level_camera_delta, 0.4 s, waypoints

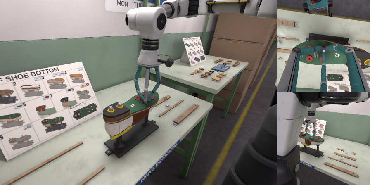R 43 292 516, 0 100 0, -92 0 -40, 12, tips 0 -12 199, 11 6 199, -11 6 199. Base. Camera 482, 2 45 89, 100 -5 0

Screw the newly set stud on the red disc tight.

R499500500500611500488t500507498i493496498m508495497 B500500500
